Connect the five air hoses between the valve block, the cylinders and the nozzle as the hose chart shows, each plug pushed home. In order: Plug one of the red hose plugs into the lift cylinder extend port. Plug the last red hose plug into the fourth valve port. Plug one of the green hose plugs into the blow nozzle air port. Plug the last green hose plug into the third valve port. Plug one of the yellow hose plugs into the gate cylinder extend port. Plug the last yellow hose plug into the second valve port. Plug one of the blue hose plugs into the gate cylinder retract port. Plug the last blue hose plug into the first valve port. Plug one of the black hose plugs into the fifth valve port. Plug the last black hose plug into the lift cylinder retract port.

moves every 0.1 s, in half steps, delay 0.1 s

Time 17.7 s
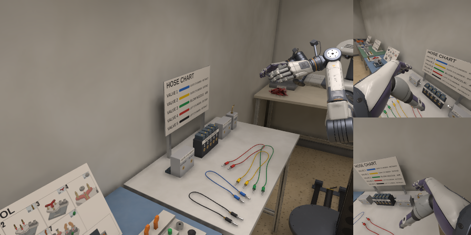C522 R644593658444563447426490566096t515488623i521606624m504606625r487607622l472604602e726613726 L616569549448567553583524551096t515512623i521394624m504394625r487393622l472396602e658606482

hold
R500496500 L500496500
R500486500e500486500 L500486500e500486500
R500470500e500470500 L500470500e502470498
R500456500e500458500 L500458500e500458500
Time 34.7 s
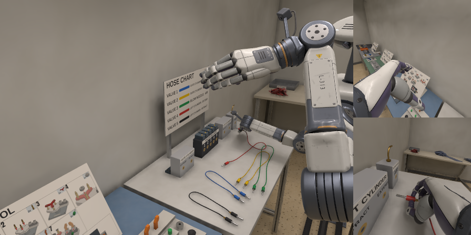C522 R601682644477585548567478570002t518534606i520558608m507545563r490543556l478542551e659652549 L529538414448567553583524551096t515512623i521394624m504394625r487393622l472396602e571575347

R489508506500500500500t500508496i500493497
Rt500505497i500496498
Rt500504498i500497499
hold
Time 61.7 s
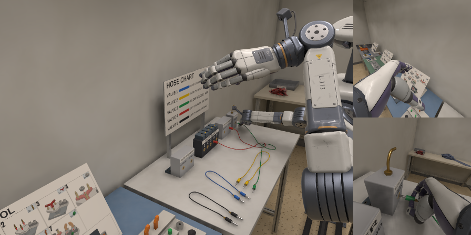C522 R607683671475586545561478576002t518534606i518558608m507545564r490542557l478542552e667632578 L529538414448567553583524551096t515512623i521394624m504394625r487393622l472396602e571575347

R485498507t502513493i502488493l500500499
R480500509t503516492i503486492
R476500510t503518490i503484490
R474500510t504520488i504483489
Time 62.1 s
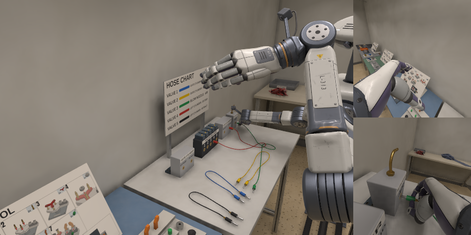C522 R606683672475586545561478576001t517535606i518557607m507545563r490543556l478542551e664632578 L529538414448567553583524551096t515512623i521394624m504394625r487393622l472396602e571575347

R472500509t504521487i504481488
R468500511t505522486i504480486
R463500516t505521487
R461500516 L491502507
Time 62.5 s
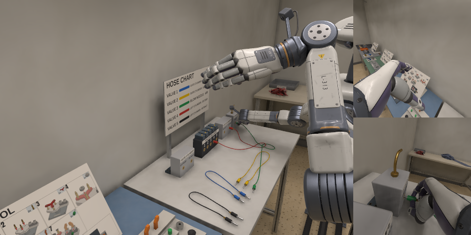C522 R604683673476586545562478576000t515536605i518558607m507545563r490543556l478542551e659630578 L530538413448567553583524551096t515512623i521394624m504394625r487393622l472396602e571575347

R470500509
hold
hold
hold
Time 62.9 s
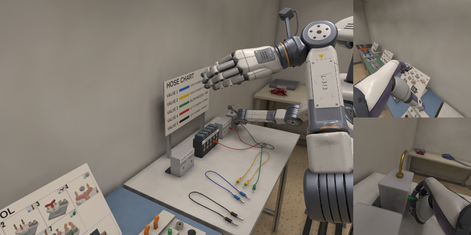C522 R602683674476586545562478575000t514536605i519558607m507545563r490543556l478542551e655629578 L530538413448567553583524551096t515512623i521394624m504394625r487393622l472396602e571575347

R492500501
R507502497
R509502497
R505502497
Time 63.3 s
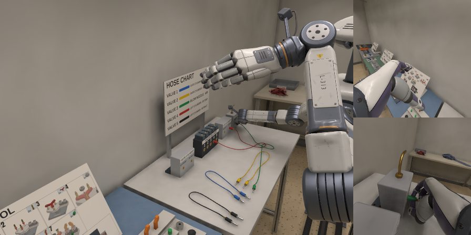C522 R602683674475586545561478576000t515536605i519558607m507545563r490543556l478542551e658630578 L529538414448567553583524551096t515512623i521394624m504394625r487393622l472396602e571575347

hold
hold
R500500500 B499500500
hold
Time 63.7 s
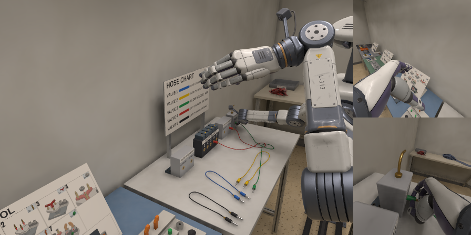C522 R602683674475586545561478576000t516536605i519558607m507545563r490543556l478542551e659630578 L528538414448567553583524551096t515512623i521394624m504394625r487393622l472396602e571575347

hold
R502500498
R500500500
hold
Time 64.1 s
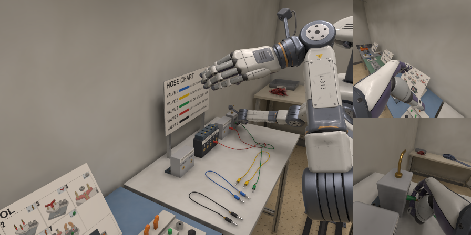C522 R602683674476586545561478576000t516536605i519558607m507545563r490543556l478542551e659630578 L529538414448567553583524551096t515512623i521394624m504394625r487393622l472396602e571575347

hold
hold
Rt504520487i504480487
Rt502510495i502490495
R502502498t500499500i500499500
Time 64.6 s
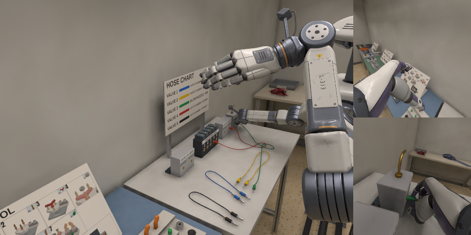C522 R602683674476586545561478576000t516536605i519558607m507545563r490543556l478542551e659630578 L529538414448567553583524551096t515512623i521394624m504394625r487393622l472396602e571575347

Rt500497500i499502500 L500500500
R502504500t500496500i499504499
Rt500496501i500504499
Rt500497501i500503500
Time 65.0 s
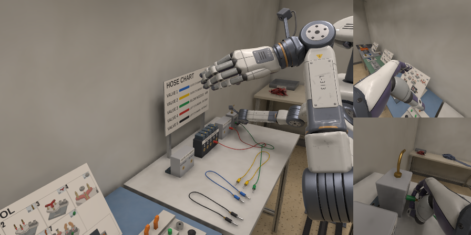C522 R603684674476586545561478576006t516532606i519561607m507545563r490543556l478542551e659630578 L529538414448567553583524551096t515512623i521394624m504394625r487393622l472396602e571575347

Rm500499504r500498502l500499501
Rt501500500m500499506r500498506l501498505
R500498500i499501500m500500506r500500505l500499504
Rt501500500m499500506r500499503l500499503
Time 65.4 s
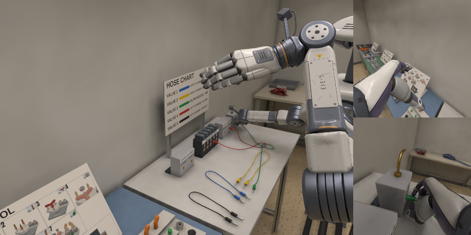C522 R603684674475586545561478576008t516530606i519563608m507544568r490541560l479540554e659630578 L529538414448567553583524551096t515512623i521394624m504394625r487393622l472396602e571575347

R502482498m499500505r500500502l500500502
R509460495
R519440493498486502500t501500500m500500502r500500502l500500502
R528430489495464503500r500500502
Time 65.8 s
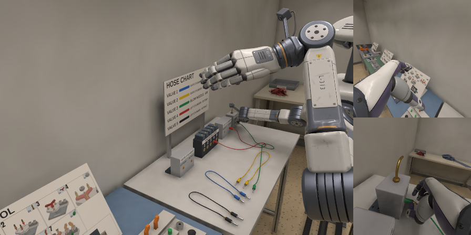C522 R604678673475586544560478577009t517530606i518564608m506543573r490541563l478540556e662630578 L528538414448567553583524551096t515512623i521394624m504394625r487393622l472396602e571575347

R542438479493448505500l500500502
R552458466489438504500r500500502e657454519
R549476450487434502500e652432516
R538490433486434502500l501500501e628418514
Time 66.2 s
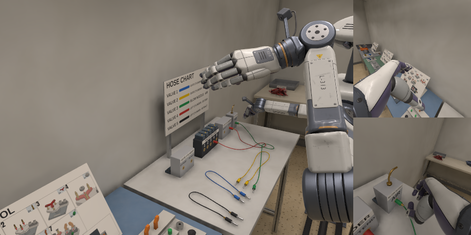C522 R613667667459587526527484595009t518530606i518564608m506543574r490541565l478540559e690626582 L529538414448567553583524551096t515512623i521394624m504394625r487393622l472396602e571575347

R526500421484434499500e602408511
R519502412486434500500e581398514
R516504409487438504500e558398514
R515508411489444506500e538402515
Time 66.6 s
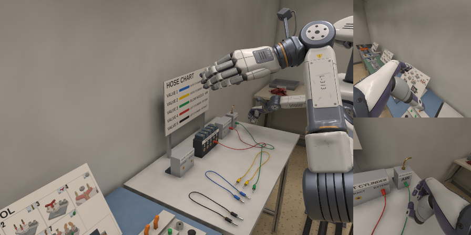C522 R617667648454589497480494598009t518530606i518564608m506543574r490541566l479540559e712608584 L529538414448567553583524551096t515512623i521394624m504394625r487393622l472396602e571575347

R514506417491450507500
R512506429493460505500
R510504439495468505500
R508504441495470505500e511478498
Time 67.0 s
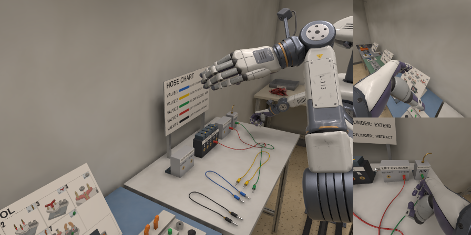C522 R620668631456586476449498586009t518530606i518564608m506543574r490541566l479540559e718590587 L529538414448567553583524551096t515512623i521394624m504394625r487393622l472396602e571575347

R509504439495472505500e515492493
R508506432495472505500e518500489
R506506430495472505500
R508506420493470505500
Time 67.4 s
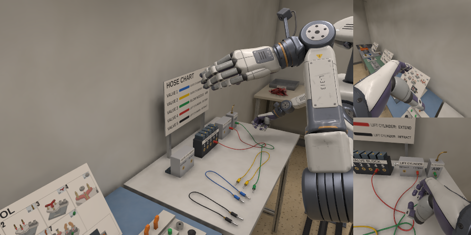C522 R622669617459584465433498574009t518530606i518564608m506543574r490541566l479540559e721586586 L529538414448567553583524551096t515512623i521394624m504394625r487393622l472396602e571575347

R512508407493468505500
R514508395493468505500
R513508391495472503500
R513508391496476501500
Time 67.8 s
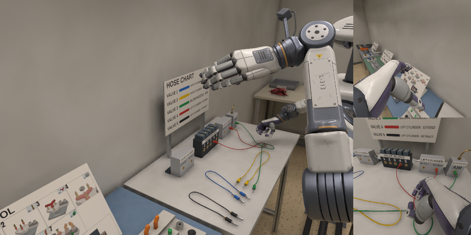C522 R625671596465581452418498557009t518530606i518564608m506543574r490541566l479540559e726590581 L529538414448567553583524551096t515512623i521394624m504394625r487393622l472396602e571575347

R513508389496480501500
R512508396496484501500e512494492
R512508407496488499500
R509504424498492500500
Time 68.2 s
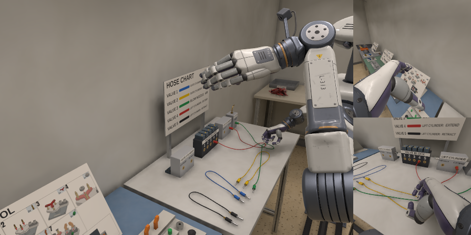C522 R627672572472579446411499546009t518530606i518564608m506543574r490541566l479540559e730591578 L529538414448567553583524551096t515512623i521394624m504394625r487393622l472396602e571575347

R506502444
R504502464
hold
hold
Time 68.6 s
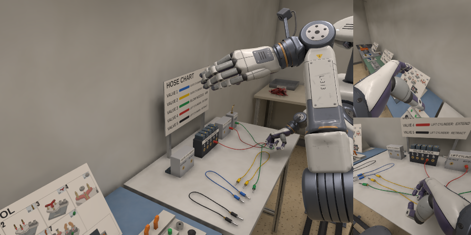C522 R629673562473579445410499543009t518530606i518564608m506543574r490541566l479540559e730588579 L529538414448567553583524551096t515512623i521394624m504394625r487393622l472396602e571575347

R500500500
hold
B500503500
B500511500
B500524500
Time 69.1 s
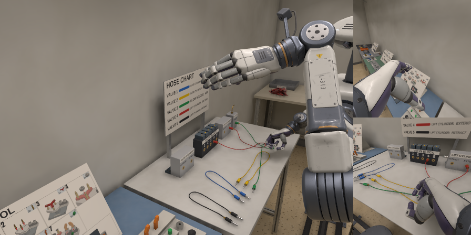C522 R628673561473579445410499543009t518530606i518564608m506543574r490541566l479540559e730587579 L529538414448567553582524551096t515512623i521394624m504394625r487393622l472396602e571575346

B500537500
B500549499
B500557499
B500562499
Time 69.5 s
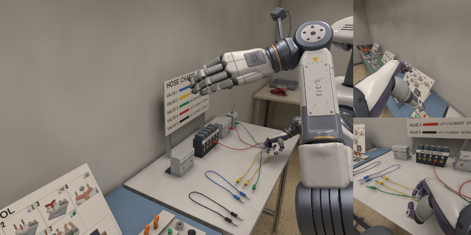C522 R619673547473579445410499543009t518530606i518564608m506543574r490541566l479540559e722588567 L519538400448567553583524551096t515512623i521394624m504394625r487393622l472396602e563575335

B500563500
B499562499
B499557499
B500549499
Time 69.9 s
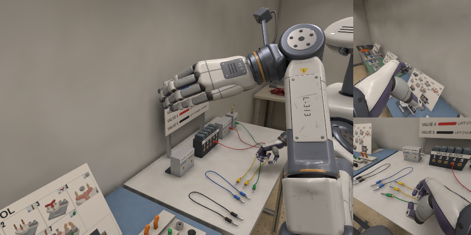C522 R605673524473579445410499544009t518530606i518564608m506543574r490541566l479540559e708587544 L504538377448567553583524551096t515512623i521394624m504394625r487393622l472396602e548575312

B500538500
B500526500
B500512500
hold
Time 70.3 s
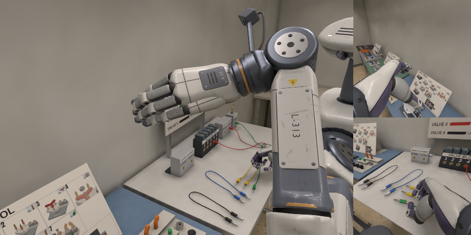C522 R596672511473579446410499544009t518530606i518564608m506543574r490541566l479540559e698587529 L495538363448567553583524551096t515512623i521394624m504394625r487393622l472396602e538575298

hold
hold
R498500500
hold
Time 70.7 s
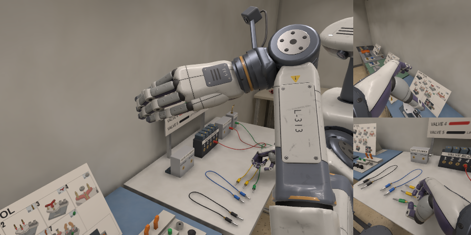C522 R597673512473579445410499544009t518530606i518564608m506543574r490541566l479540559e698587529 L497538365448567553583524551096t515512623i521394624m504394625r487393622l472396602e538575297

hold
hold
hold
hold
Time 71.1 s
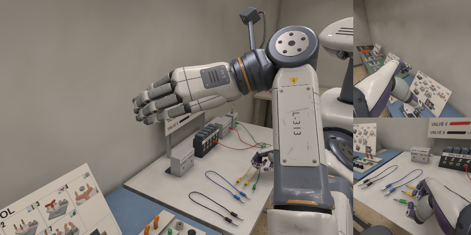C522 R597673512473579445410499544009t518530606i518564608m506543574r490541566l479540559e698588529 L496538364448567553583524551096t515512623i521394624m504394625r487393622l472396602e538575297

Re508510491
Re515518484
Re518526479
Re519534473
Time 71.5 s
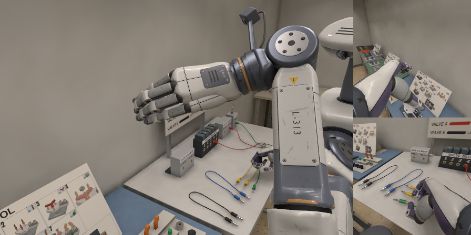C522 R597673512473579445410499544009t518530606i518564608m506543574r490541566l479540559e699590527 L496538364448567553583524551096t515512623i521394624m504394625r487393622l472396602e538575297

Re522542465
Re526548458
R498502500e522554455
R486524487507500495500e500552476
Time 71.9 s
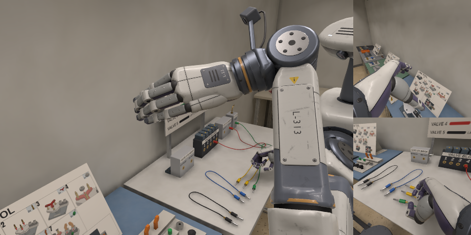C522 R597673512473579445410499544009t518530606i518564608m506543574r490541566l479540559e704598520 L496538365448567553583524551096t515512623i521394624m504394625r487393622l472396602e538575297

R472550473515498493500e482562489
R463566465522498490500e477592468
R464576463524500488500e475618435
R471564469520500491500e477598435
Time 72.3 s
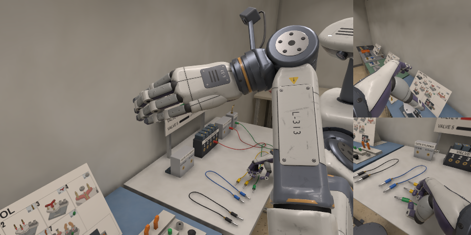C522 R591684506478586454410500543009t518530606i518564608m506543574r490541566l479540559e702613514 L496538365448567553583524551096t515512623i521394624m504394625r487393622l472396602e538575297

R487536483
R503516496
R513512498
R515510496
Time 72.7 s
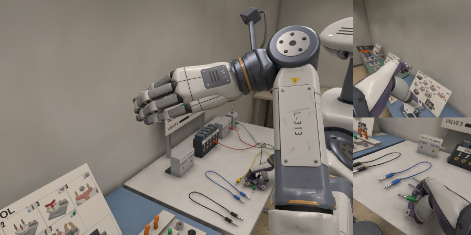C522 R589692503481590460410500543008t518530606i518564607m506543574r490541566l479540559e699626506 L496538364448567553583524551096t515512623i521394624m504394625r487393622l472396602e538575297

R509506497
R502506498t499504500i500495500
R498504500
R498504502
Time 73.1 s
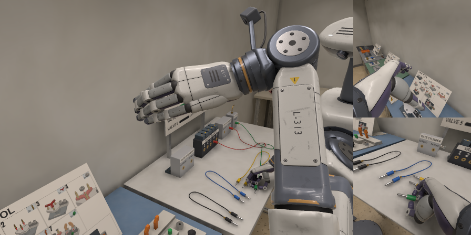C522 R590693503481590460410500543005t518532606i518562608m506543574r490541566l479540559e700625505 L496538364448567553583524551096t515512623i521394624m504394625r487393622l472396602e538575297

R495506503i501495500
Rt500499499i500498499
Rt500503498i501496498m500500498r500500498l500500498
Rt500508496i501494496m500500497r500500497
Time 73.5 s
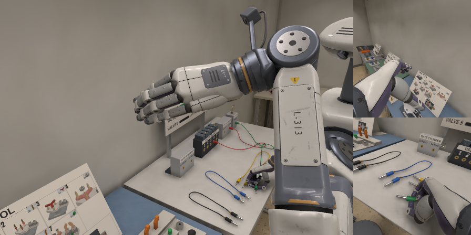C522 R590693503481590460410500543003t518533606i518559607m506543574r490541566l479540559e700625505 L496538364448567553583524551096t515512623i521394624m504394625r487393622l472396602e538575297

Rm500500497l500500497
Rt500508497i501493497m500500497r499500497
R502490500500502500500t500508497m500500497r499500497l501501498
R502466500500504500500m500500497l501501498
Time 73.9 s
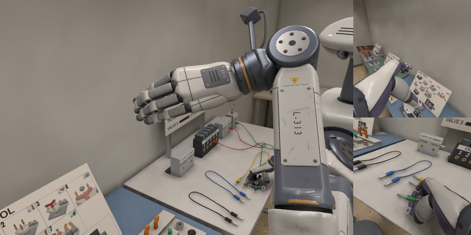C522 R590693503481590460410500543001t518534605i519558606m506544570r490541562l479540556e699626505 L496538364448567553583524551096t515512623i521394624m504394625r487393622l472396602e538575297

R496442510497516504500t500507497i501493498m500500497r500501497l500501498
R493428527491536507500t500504498i501496499m500500497l500500498
R493436554484550511500t500504499m500500497r500501497l500500498
R488460579479554517500t500505498i501495498m500500497l500501498
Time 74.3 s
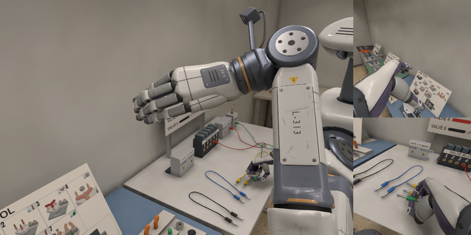C522 R589680507471587461419499559001t518534606i519558608m506544566r490541559l478541553e703626500 L496538365448567553583524551096t515512623i521394624m504394625r487393622l472396602e538575297

R481484596482554519500t500506497m500501498r500501498l500501498
R477494601493556515500t500505498
R477496600502560511500t501506497m500501499r500501499
R478498596509562508500t501507497i501494497
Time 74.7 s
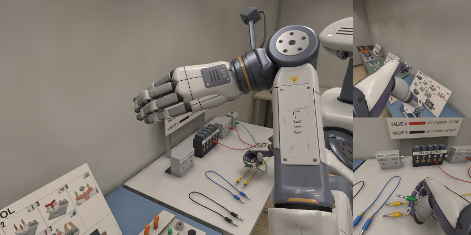C522 R584676528446579470450498586002t518534606i519558608m506544563r490542556l478542551e699636488 L496538365448567553583524551096t515512623i521394624m504394625r487393622l472396602e538575297

R476498593511562506500t501508496i501493496
R474500593512562502500t500509496i501492496
R472504595512564500500e360562452
R470504594514564498500i502491496e373540484
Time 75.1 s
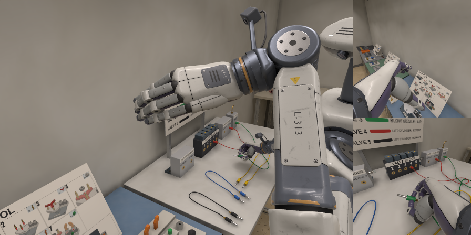C522 R579676550436577503493490599002t518535606i518558607m506545563r490543556l478542551e676655470 L496538364448567553583524551096t515512623i521394624m504394625r487393622l472396602e538575297

R468502590513560494500e380526514
R465500583509558485500e383512543
R461502583504558478500e386498576
R455506586498558475500t501510495e385482600
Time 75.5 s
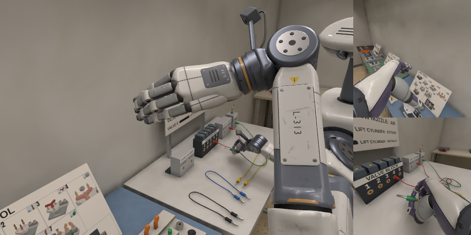C522 R573677569450580534535483592002t518534606i519558608m506545563r490543556l478542551e651661473 L496538364448567553583524551096t515512623i521394624m504394625r487393622l472396602e538575297

R452514579497554479500e391470605
R449520562500546488500e406462589
R454522543501532494500e429462569
R467518525e463470550
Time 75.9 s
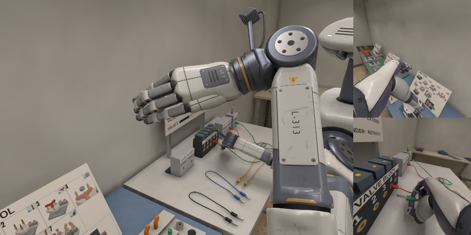C522 R563681585474585547563478574002t518535606i519558608m506545563r490543556l478542551e629655493 L496538365448567553583524551096t515512623i521394624m504394625r487393622l472396602e538575297

R482512513e486482532
R493506507t501508496i500493497e495492515
Rt501507496i500494497e499498504
R498500500t501504498i500496499
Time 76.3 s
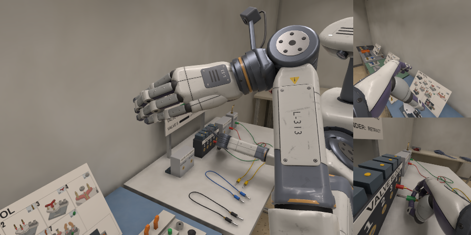C522 R560683588476585547566478572002t518534606i518558608m506545563r490543556l478542551e624651500 L496538364448567553583524551096t515512623i521394624m504394625r487393622l472396602e538575297

Ri501496498
Rm500500501
R500498500498500498500
R494496501497496495500
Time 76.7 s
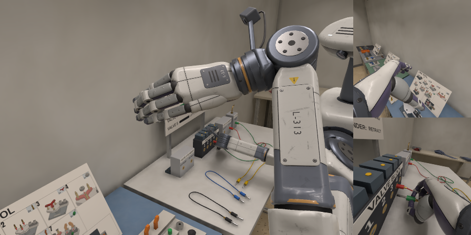C522 R560683588476585547565478572002t518534606i519558608m506545563r490543556l478542551e624651500 L496538364448567553583524551096t515512623i521394624m504394625r487393622l472396602e538575297

R489496502495492493500
R489498504497494493500
R489500506
R489500506
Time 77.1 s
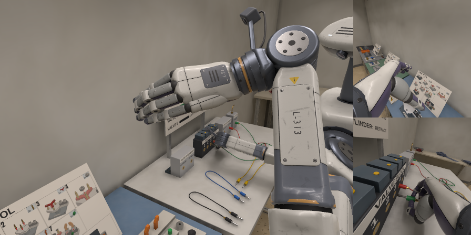C522 R558683588478587544562477575002t518534606i519558608m506545563r490543556l478542551e623650501 L496538364448567553583524551096t515512623i521394624m504394625r487393622l472396602e538575297

R491498507
R491500507
R491500507
hold
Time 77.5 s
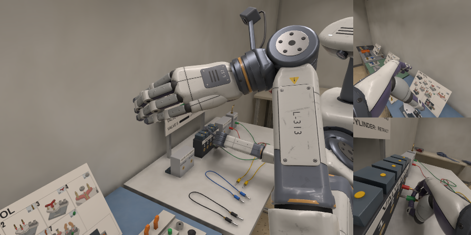C522 R555683590478587544562477575002t518534606i519558608m506545563r490543556l478542551e620648502 L496538364448567553583524551096t515512623i521394624m504394625r487393622l472396602e538575297

hold
hold
R498500500t500506497i501495497r500500501l501500501
R496500501t500509496i501492496m500500501
R493500505t501511495i502490495
